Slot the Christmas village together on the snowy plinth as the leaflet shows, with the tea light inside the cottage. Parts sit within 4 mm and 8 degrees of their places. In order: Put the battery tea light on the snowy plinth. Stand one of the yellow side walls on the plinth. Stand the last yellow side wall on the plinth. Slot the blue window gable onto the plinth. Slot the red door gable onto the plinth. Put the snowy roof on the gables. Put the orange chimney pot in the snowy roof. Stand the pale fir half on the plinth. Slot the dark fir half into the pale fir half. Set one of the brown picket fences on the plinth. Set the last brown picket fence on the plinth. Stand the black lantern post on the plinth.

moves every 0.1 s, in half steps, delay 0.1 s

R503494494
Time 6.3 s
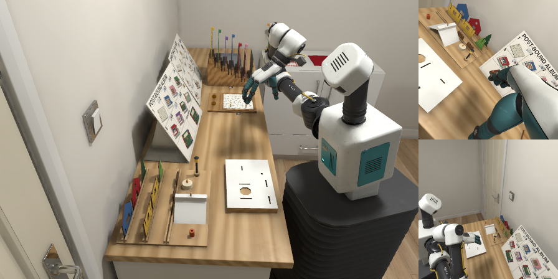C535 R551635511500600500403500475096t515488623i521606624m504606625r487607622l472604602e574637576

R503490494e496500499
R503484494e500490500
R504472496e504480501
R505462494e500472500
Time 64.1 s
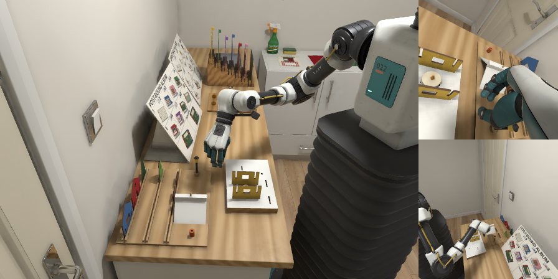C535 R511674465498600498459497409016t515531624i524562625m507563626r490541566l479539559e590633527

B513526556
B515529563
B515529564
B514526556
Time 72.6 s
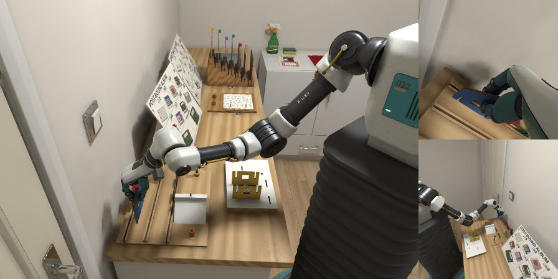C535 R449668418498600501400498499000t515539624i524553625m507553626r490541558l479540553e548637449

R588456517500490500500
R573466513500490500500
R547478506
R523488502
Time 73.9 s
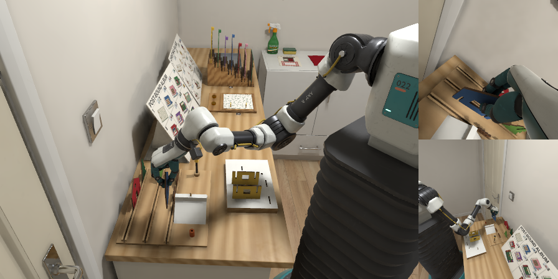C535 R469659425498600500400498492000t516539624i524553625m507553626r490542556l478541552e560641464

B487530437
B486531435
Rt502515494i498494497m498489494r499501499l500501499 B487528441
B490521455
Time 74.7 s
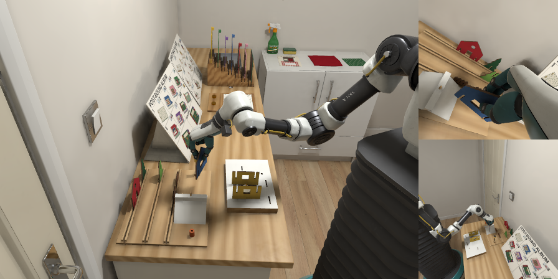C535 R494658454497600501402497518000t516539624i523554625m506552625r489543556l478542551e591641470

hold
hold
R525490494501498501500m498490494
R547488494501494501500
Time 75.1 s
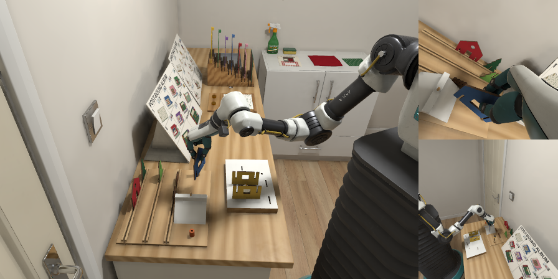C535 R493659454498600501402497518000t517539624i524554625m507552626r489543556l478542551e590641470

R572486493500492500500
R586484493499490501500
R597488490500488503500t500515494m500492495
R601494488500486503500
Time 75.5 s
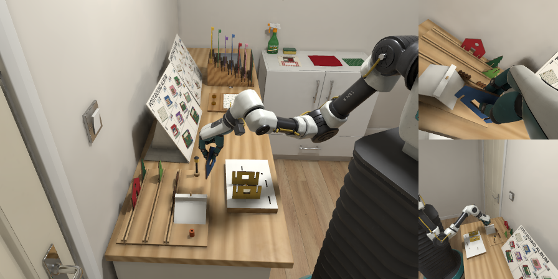C535 R505657453496600501401496513000t517539624i524554625m506551625r489543556l478542551e599642477

R597504487500488500500
R582516489500490500500
R553532490500492500500
R525538494
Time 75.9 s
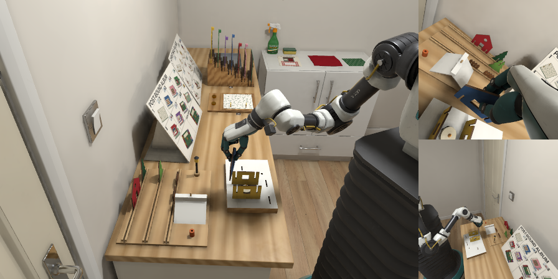C535 R523657451495600501400495506000t517539624i524554625m507551625r489543556l478542551e614641487

R507528496
hold
R500500497t499515495m498491495
hold
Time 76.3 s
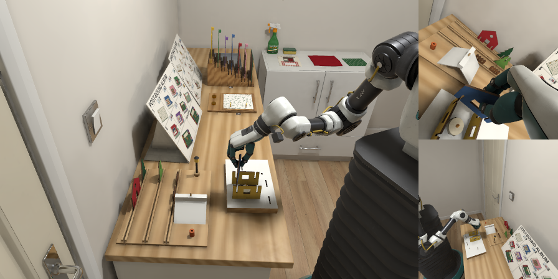C535 R526663451495600501400495503000t517539624i524554625m507551625r489543556l478542551e620642486

hold
hold
hold
R497498497
R496498496
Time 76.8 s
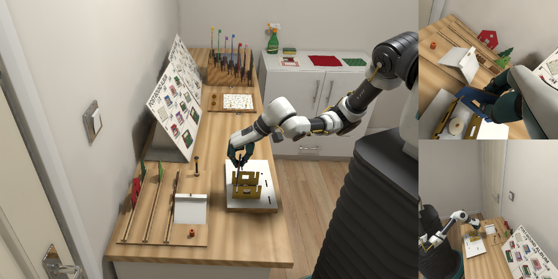C535 R526663451495600501400495503000t516539624i524554625m505551625r489543556l478542551e620642486

hold
hold
hold
hold
R499500499499492499500
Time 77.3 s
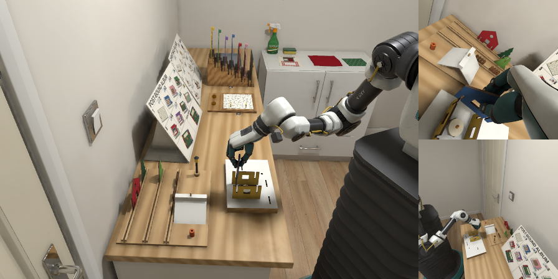C535 R526663451495600501400495503000t516539624i524554625m505551625r489543556l478542551e620642486

R499502499500484497500
R497504500500478497500
R497504500499478499500t499515495m500492496
R497506500499486499500
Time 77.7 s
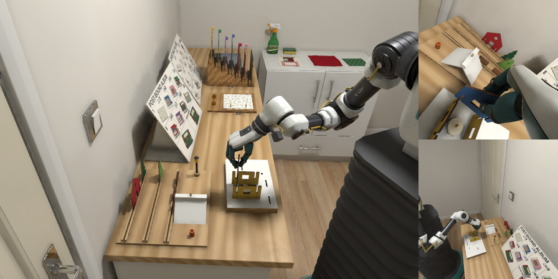C535 R525664451496600500400496495000t516539624i524554625m505551625r489543556l478542551e618638492

R499508499499494499500
R500510494
R500510494
R500510494
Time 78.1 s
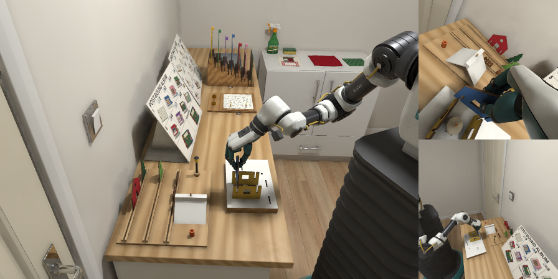C535 R525666451497600499401497488000t515539625i524554625m505552625r489543556l478542551e618635496

R500510497
R501510499
R500510500
R500510497
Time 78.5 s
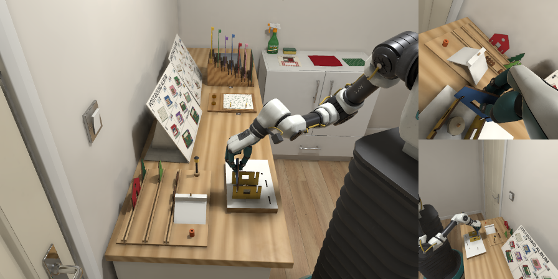C535 R525668451497600499401497488000t515539625i524554625m505552625r489543556l478542551e619636494

R498510496
R500510494
R500510497
R500510497
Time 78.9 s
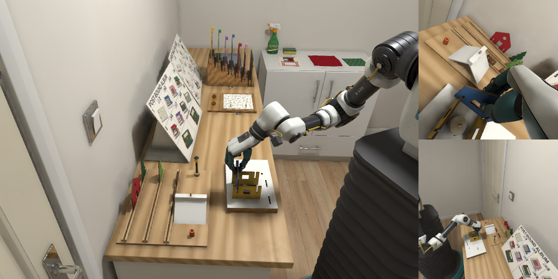C535 R525670451497600499401497489000t515539625i524554625m505552625r489543556l478542551e620638492

R501510499
R500510497
R500510497
R500510497t498514494
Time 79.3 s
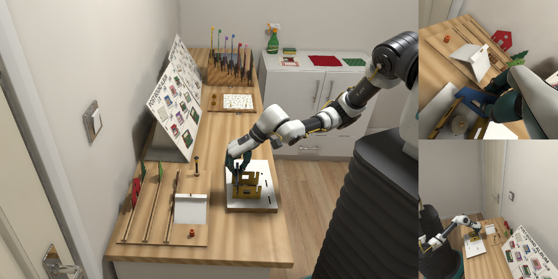C535 R525673451497600499401497488000t515539625i524554625m505552625r489543556l478542551e621639491

R500510497
R500496497
hold
hold
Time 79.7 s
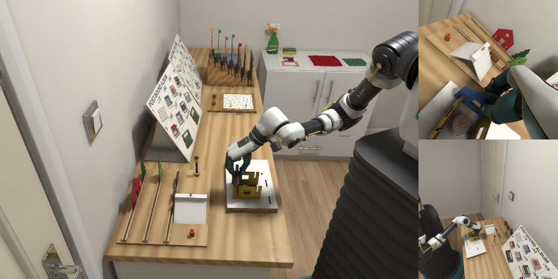C535 R525675451497600499401497489000t515539624i524554625m505552625r489543556l478542551e622640490

hold
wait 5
R499498499
hold
hold
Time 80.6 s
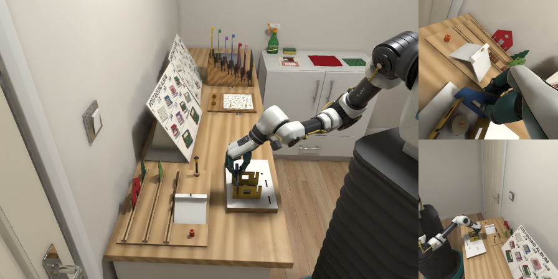C535 R525674451497600499401497489000t515539624i524554625m505552625r489543556l478542551e622639490

R500500497
R500502497
R500504497
R500506497
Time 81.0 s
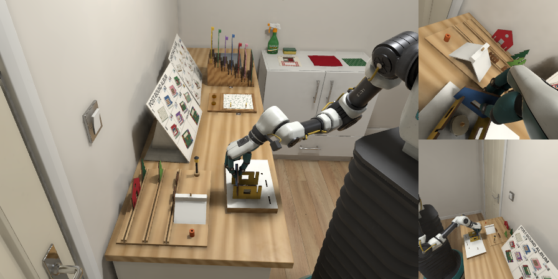C535 R525674451497600499401497489000t515539624i524554625m505552625r489543556l478542551e622639490

R500508497
R500510497
R500508497
R500508497
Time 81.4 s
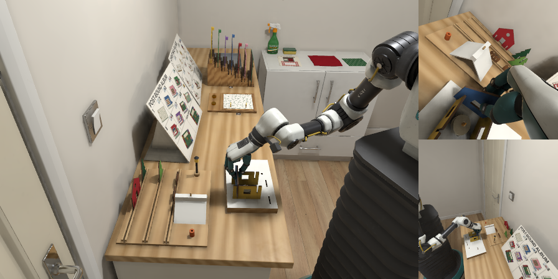C535 R525676451497600499401497488000t515539624i524554625m505552625r489543556l478542551e622640489

R500508497
R500510497
R500510497t499514495i498492497m500491495
R500508497
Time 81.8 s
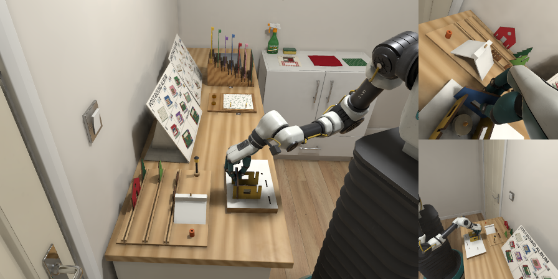C535 R525678451497600499401497489000t515539624i524554625m505552625r489543556l478542551e623641488

R500508497
R500508497
R500508497
hold
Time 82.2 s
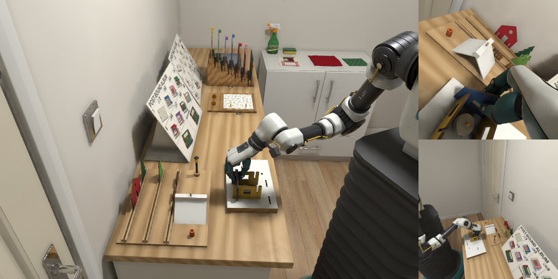C535 R525680451497600499401497489000t515538624i523553625m505552625r489543556l478542551e624642487

R501502499
hold
hold
R500498497
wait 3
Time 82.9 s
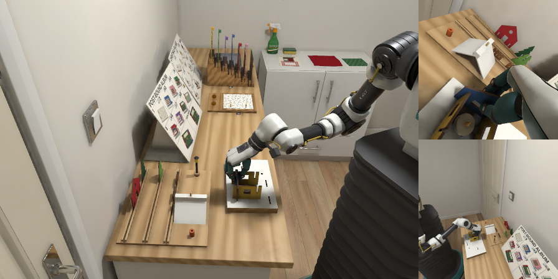C535 R525681451497600499401497489000t515538624i523553625m505551625r489543556l478542551e624642486

Rt499511497i499495498m500493497
Rt500504499i500498499m500498499
Rt500499500i500501500m500501500
Rt500497500i500503500m500503500
Rt500495500i500505500m500505500
Rt500493500i500508500m500510500r500498504l501498503
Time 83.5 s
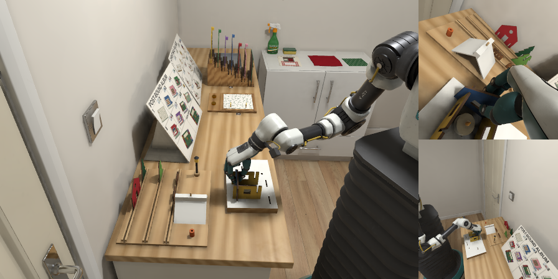C535 R525681451497600499401497489004t515536625i523556625m505554625r489543556l478542551e624642486

Rt500496500i500506500r500499503l501497505
Rm501505500r500498507l501498506
Rr500499504
Rl500500504
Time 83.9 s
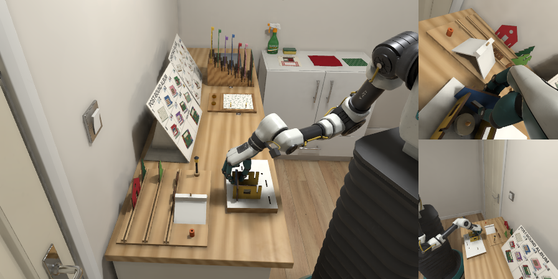C535 R525681451497600499401497489016t515531625i523562625m506562625r490541561l478539556e624642486

R499494499r500500502l500500502
R499470499l500500502
R497444500r500500502l501500501
R488420507500502500500r500500502
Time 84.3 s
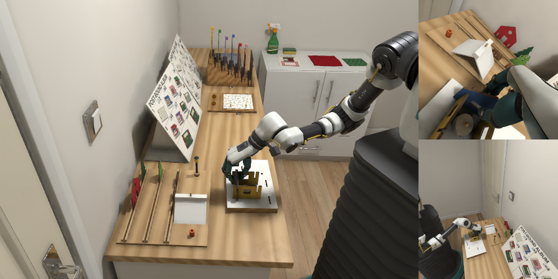C535 R525678451497600499401497489016t515531625i523562625m506562625r490540564l478539559e623641487

R474416519500506500500
R447432538501512499500
R431462553501516499500r500500501
R436500547501514499500
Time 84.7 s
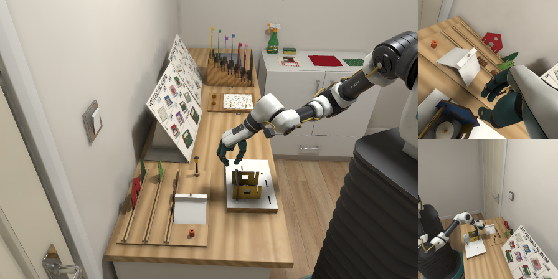C535 R518664457497600499400497494016t515531625i523562625m506562625r490540565l479539559e614632499

R459524530500510500500
R482526510
hold
hold
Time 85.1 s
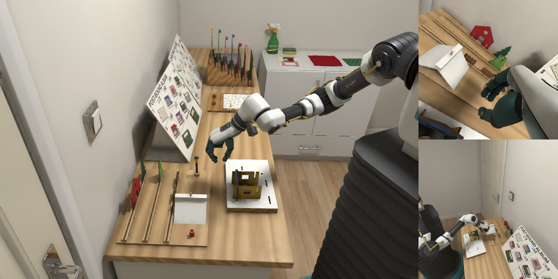C535 R511667462498600499400498500016t515531625i523562625m506562625r490540566l479539559e608630500

hold
hold
hold
B500500501
B503499510
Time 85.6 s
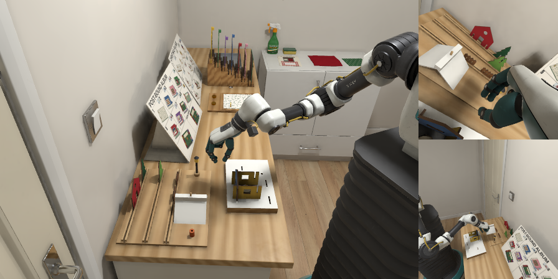C535 R511667462497600499400497500016t515531625i523562625m506562625r490540566l479539559e608630500

B507496526
B511494545
B515492559
B517491565
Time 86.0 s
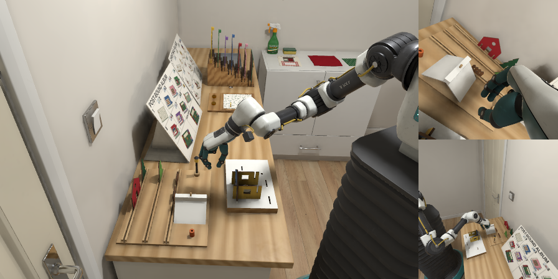C535 R503667451497600499400497491016t515531625i523562625m506562625r490540566l479539559e599630497

B517491564
B514493555
B511495541
B506497522
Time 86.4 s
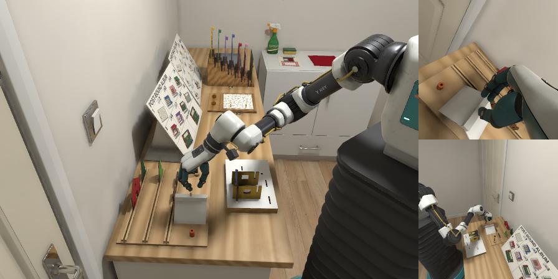C535 R489668427498600499403498474016t515531625i523562625m506562625r490540566l479539559e576630488

hold
hold
hold
hold
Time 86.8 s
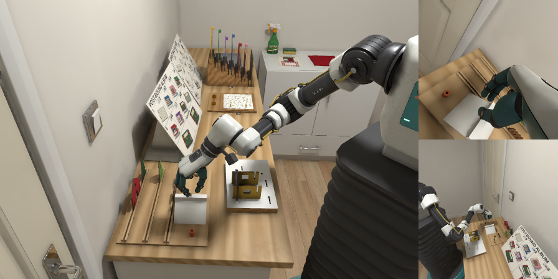C535 R488667423497600499404497472016t515531625i523562625m506562625r490540566l479539559e571630486

hold
R475496506500504500500t500499500i500501500m500501500
R450492519501510499500
R422488531501516499500
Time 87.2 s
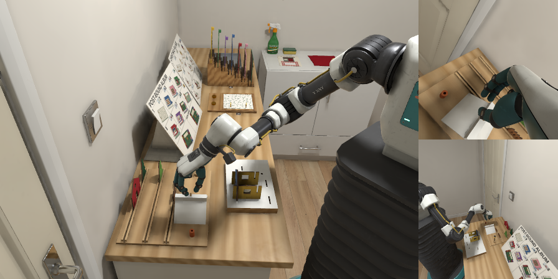C535 R486667424498600499404497473017t515531625i523563625m506563625r490540566l479539559e571630486

R405488537501518499500
R395488542500520500500
R392490542500520500500
R394492543501520499500
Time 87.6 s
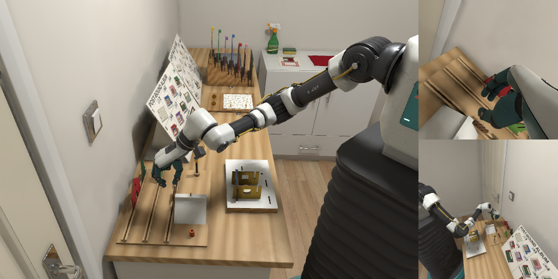C535 R467666432499600499401499485018t515530625i523563625m506563625r490540566l479539559e561628481

R394496543501520499500
R397502543503520500500
R404510538501520501500
R426520529501516501500
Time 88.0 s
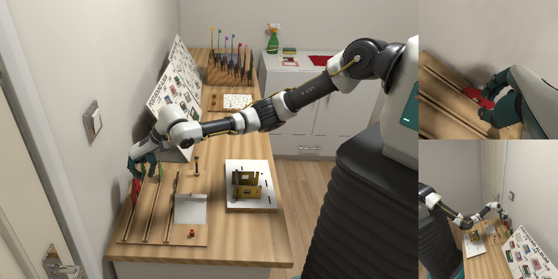C535 R447666441501600499400501498018t515530625i523563625m506563625r490540566l479539559e550627467

R452526519501510501500
R479520508
hold
R503498500
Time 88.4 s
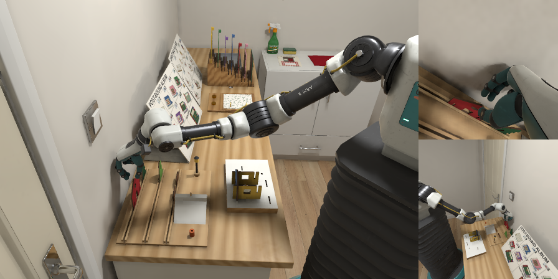C535 R437670444501600499400501504018t515530625i523563625m506563625r490540566l479539559e542624456

hold
hold
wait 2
R506496500
hold
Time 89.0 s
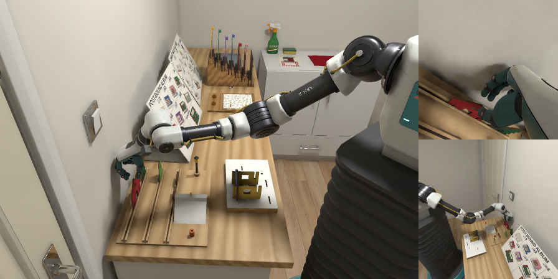C535 R437671444500600500400500504018t515530625i523563625m506563625r490540566l479539559e542624456

hold
hold
R504504501
R504516501
R506538500
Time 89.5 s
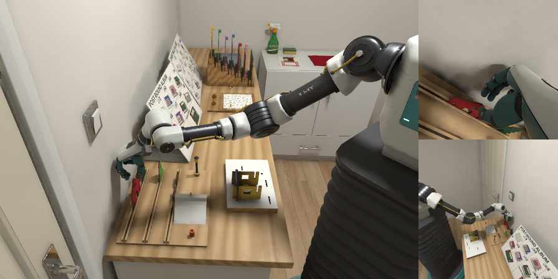C535 R438671444500600500400500504018t515530625i523563625m506563625r490540566l479539559e542624456

R504550498
R504550498
R503540500
R503528500
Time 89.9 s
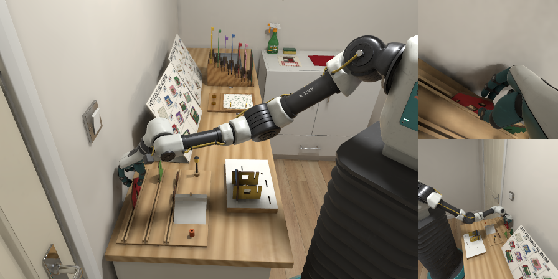C535 R438680444500600500400500504018t515530625i523563625m506563625r490540566l479539559e543626453

R503518500
R503506500
R504500498
hold
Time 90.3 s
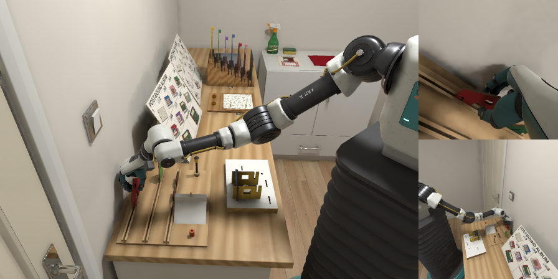C535 R438685444500600500400500504018t515530625i523563625m506563625r490540566l479539559e542626451

hold
Rt500506500i500496500m500495500
hold
Rt500506500i500496500m500495500
Rt500506500i500495500m500495500
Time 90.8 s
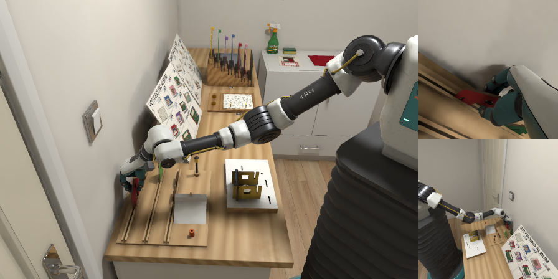C535 R438685444500600500400500504010t515535625i523560625m506559625r490540566l479539559e542626451

Rt500505500m500495500
R503496500t500505500i500495500m500495500
Rt500502500i500495500m500499500
Ri500495500
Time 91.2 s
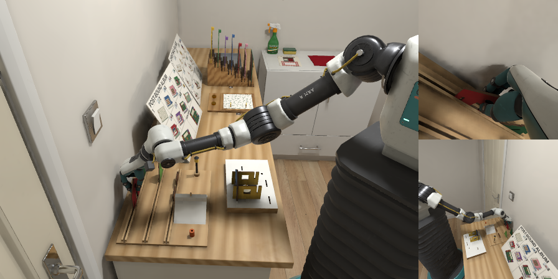C535 R438685444500600500400500504002t515539625i523555626m506555626r490540566l479539559e542626451

Rt501507498i500499499m500497499
Rt501513496i499497498m499494498r500500498l500500498
Rt502519493i498494497m499492496r500500497
Ri498492497m499491496l501500497
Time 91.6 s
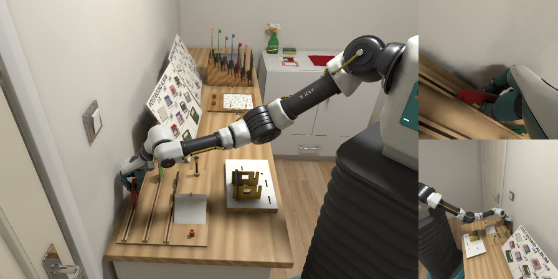C535 R438685444500600500400500504000t515540625i524555626m506555626r490540565l479539558e542626450

R507482498m500491495r500500497
R510456495r500500497l501501498
R524434492499498501500l500500498
R545428484500494503500r500500497l500500498
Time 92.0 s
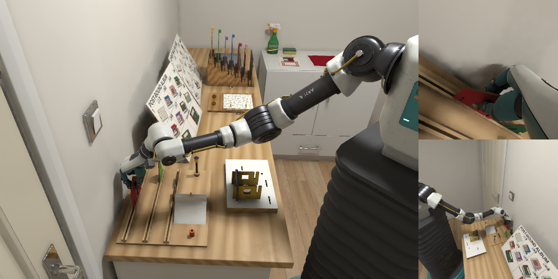C535 R439681444500600500400500504000t515541625i523555625m507554626r490540561l479540556e543626452

R569432477500490503500
R587434466499488501500r500501497l500501498
R596438462500488500500
R601444457500486500500
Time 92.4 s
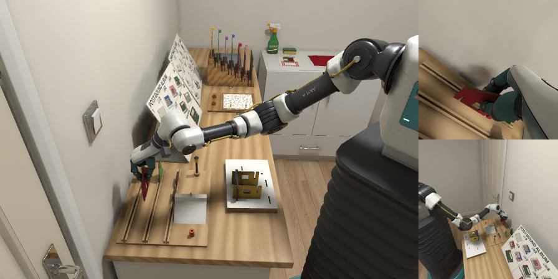C535 R452668439498600500400498498000t515541625i523555626m507554626r490540558l478540553e551629467

R596452459500486500500r500501498l500501498
R582464465500488500500
R563474474499492499500
R535484486r500502499
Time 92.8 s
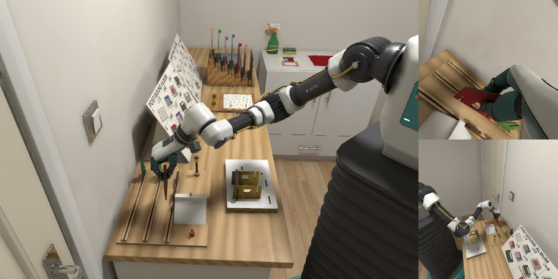C535 R469660432496600500401496490000t515541625i523555626m507554626r490541556l478541551e559627481

R515492492499498499500
hold
hold
R500496497
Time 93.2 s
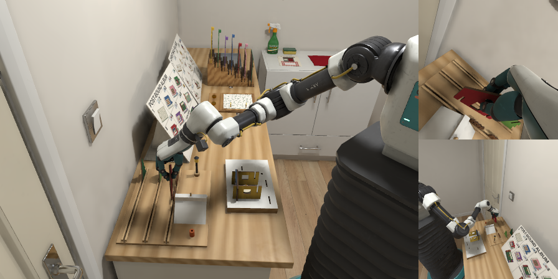C535 R472659431497600499401497489000t515541625i523555626m507554626r490543556l478541551e560625484

hold
B499501499
B493505489
B483511472
B473518454
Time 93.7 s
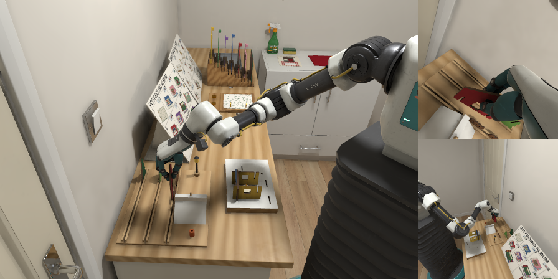C535 R472659432498600499401498490000t515541625i523555626m507554626r490543556l478541551e562625484

B465525441
B461528435
B462527436
B468523445
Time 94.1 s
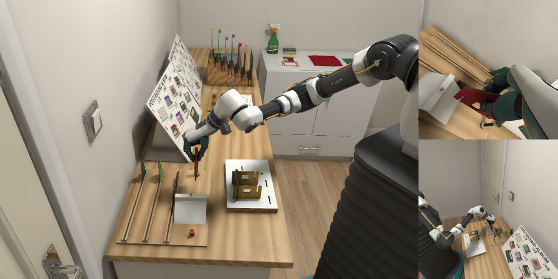C535 R495659457497600500400497505000t515541625i523555626m507554626r490543556l478541551e591624496

B477516460
B487509478
hold
hold
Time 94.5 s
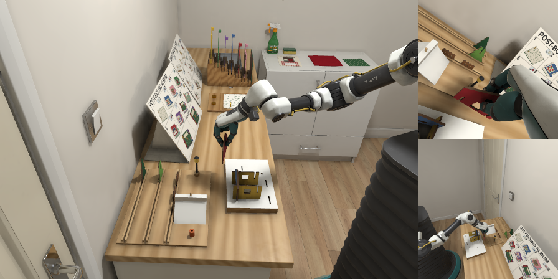C535 R516658473497600500401497517000t515541625i523555626m507554625r490543556l478541551e614626499

hold
hold
hold
hold
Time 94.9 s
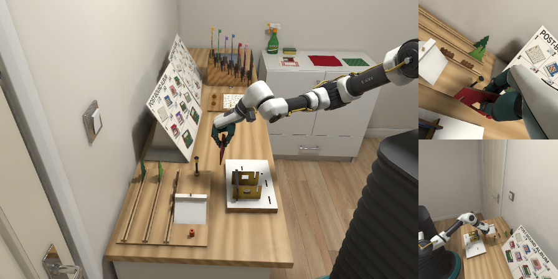C535 R514659474497600500401497517000t515541625i523555626m507554626r490543556l478541551e614625500

hold
R499498499
hold
hold
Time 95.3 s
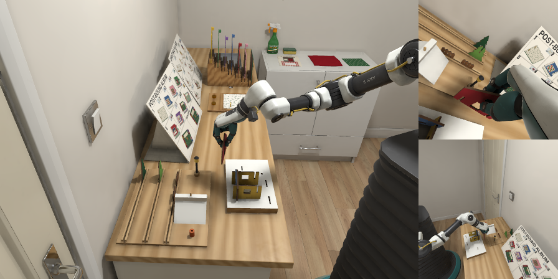C535 R515659473497600500401497517000t515541625i523555626m507554625r490543556l478541551e615625499

R519486482500496500500
R541472465501494501500
R565462446501490501500
R577460435500486503500
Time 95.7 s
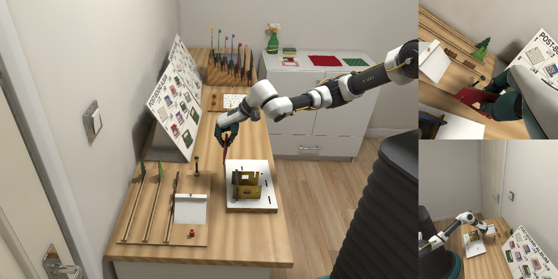C535 R518657471497600500401497515000t515541625i523555626m507554625r490543556l478541551e616624502

R585470427500484503500
R588486424501484501500
R578518431500486500500
R563546441500488500500
